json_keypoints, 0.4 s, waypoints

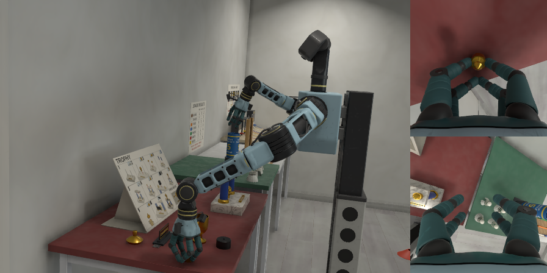R 455 -344 365, 41 -11 -91, 33 -91 26, 48, tips 19 -32 131, 19 32 131, -19 33 131, -19 -33 131. L 408 548 18, 0 0 -100, -91 42 0, 18, tips 19 16 130, 19 -18 131, -19 -6 126, -19 5 126. Base. Camera 57 1757 587, 25 -96 -14, -96 -26 6
{"right": {"points": [406.1, -330.9, 473.3, 443.8, -312.7, 355.8, 466.2, -374.9, 373.3], "thumb": [18.6, -32.4, 130.9], "index": [18.6, 32.2, 130.9], "middle": [-18.6, 33.3, 131.4], "ring": [-18.6, -33.1, 131.3]}, "left": {"points": [408.0, 548.6, 137.9, 390.8, 556.1, 17.9, 424.9, 540.3, 17.9], "thumb": [18.6, 16.0, 130.0], "index": [18.6, -17.7, 130.9], "middle": [-18.6, -5.6, 126.0], "ring": [-18.6, 5.0, 126.1]}, "base": [0.0, 0.0, 0.000]}

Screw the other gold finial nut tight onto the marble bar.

{"right": {"points": [406.1, -330.9, 473.4, 443.7, -312.5, 355.8, 466.2, -375.0, 373.3], "thumb": [18.6, -32.6, 130.9], "index": [18.6, 32.5, 130.9], "middle": [-18.6, 33.0, 131.3], "ring": [-18.6, -32.8, 131.2]}, "left": {"points": [411.0, 527.7, 190.0, 401.5, 533.5, 70.0, 420.3, 521.1, 70.0], "thumb": [18.6, -3.7, 121.2], "index": [18.6, 13.3, 114.9], "middle": [-18.6, 10.8, 116.8], "ring": [-18.6, -11.1, 116.8]}, "base": [-0.1, -0.2, 0.000]}
